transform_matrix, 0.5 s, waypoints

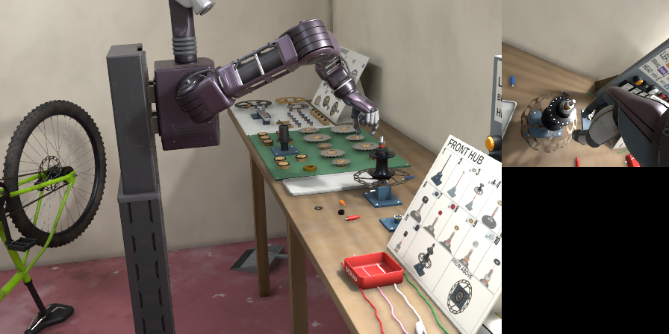R 517 -89 209, 0 3 -100, 85 -53 -2, 14, tips 13 21 105, 13 58 106, 5 37 63, -8 34 55, -18 33 50. Base. Camera -22 -1746 673, 12 94 -30, 99 -15 -6
matrix: 0.528 0.849 -0.004 0.517 0.849 -0.528 0.029 -0.089 0.022 -0.019 -1.000 0.209; gripper: 0.014; thumb: 0.013 0.021 0.105; index: 0.013 0.058 0.106; middle: 0.005 0.037 0.063; ring: -0.008 0.034 0.055; little: -0.018 0.033 0.050
base: 0.000 0.000 0.000

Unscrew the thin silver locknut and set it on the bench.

matrix: 0.640 0.768 0.000 0.566 0.768 -0.640 -0.001 -0.086 -0.001 0.000 -1.000 0.191; thumb: 0.012 0.021 0.105; index: 0.012 0.058 0.106
